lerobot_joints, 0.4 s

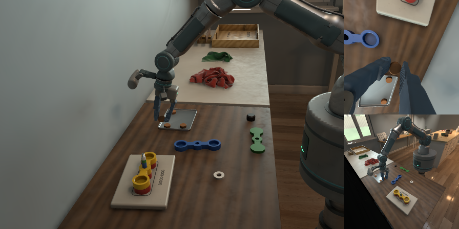R joints -1 54 82 3 31 81, 727 15 119, 22 3 -98, 97 12 22, 27. Torso joints 272. Base. Camera 233 1086 725, 33 -83 -45, -94 -35 -6
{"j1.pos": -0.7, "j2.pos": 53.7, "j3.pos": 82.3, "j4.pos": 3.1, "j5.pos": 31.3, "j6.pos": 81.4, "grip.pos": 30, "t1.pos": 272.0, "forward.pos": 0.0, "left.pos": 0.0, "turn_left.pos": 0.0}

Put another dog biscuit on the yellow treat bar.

{"j1.pos": -9.7, "j2.pos": 51.8, "j3.pos": 82.2, "j4.pos": 5.4, "j5.pos": 37.0, "j6.pos": 58.0, "grip.pos": 27, "t1.pos": 272.0, "forward.pos": 0.0, "left.pos": 0.0, "turn_left.pos": 0.0}
